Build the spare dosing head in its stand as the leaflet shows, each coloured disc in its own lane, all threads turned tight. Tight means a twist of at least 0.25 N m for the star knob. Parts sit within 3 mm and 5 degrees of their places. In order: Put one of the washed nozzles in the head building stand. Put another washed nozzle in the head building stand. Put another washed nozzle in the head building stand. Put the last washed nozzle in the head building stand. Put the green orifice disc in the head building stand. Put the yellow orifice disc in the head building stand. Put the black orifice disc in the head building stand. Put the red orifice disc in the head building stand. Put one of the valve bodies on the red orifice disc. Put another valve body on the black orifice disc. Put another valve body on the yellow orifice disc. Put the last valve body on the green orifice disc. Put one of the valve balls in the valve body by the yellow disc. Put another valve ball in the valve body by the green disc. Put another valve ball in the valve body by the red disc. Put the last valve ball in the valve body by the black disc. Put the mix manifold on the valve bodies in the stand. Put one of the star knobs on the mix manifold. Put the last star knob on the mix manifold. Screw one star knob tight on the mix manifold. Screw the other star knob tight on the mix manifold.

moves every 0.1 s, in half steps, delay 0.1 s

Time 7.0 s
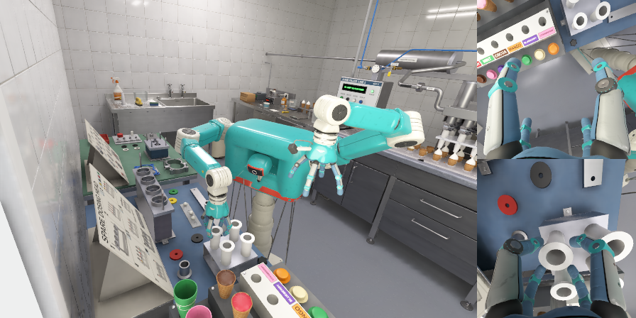C523 R496644424500600500592500461053t500467623i533500623m500533623r467500623e458582485 L566576403500600500418500557126t500573623i573500623m500427623r427500623e634537425

Rt500506500i495500500m500494500r506500500
Rt500501500i495500500m500499500r503500500
Rt500504498i494500498m500494498r506500498
Rt500511496i485500495m500484495r516500495
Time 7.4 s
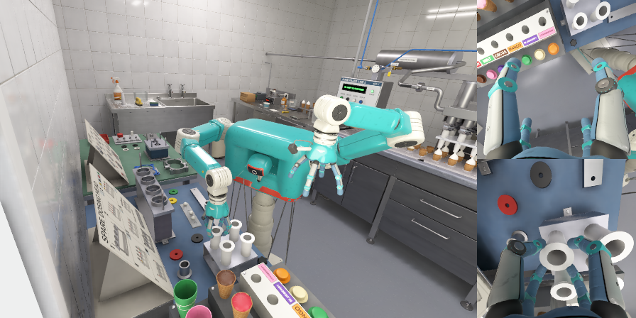C523 R496644424500600500592500461049t500469624i531500624m500532624r469500624e458582485 L566576403500600500418500557126t500573623i573500623m500427623r427500623e634537425

R500492502t500518493i477500490m500475490r524500490
R500472502t500519493i475500489m500474489r526500489e500480502 Le500500500
R502448502e500468502
R502422502e501456506
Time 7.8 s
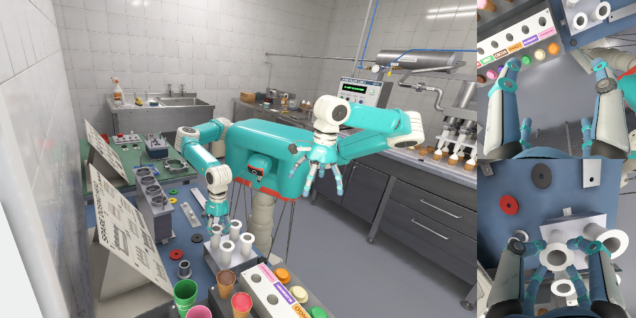C523 R496641424500600500592500461045t500471623i529500623m500530623r470500623e458580485 L566576403500600500418500557126t500573623i573500623m500427623r427500623e634537425

R500408502
R497416505
R488432512
R466442526
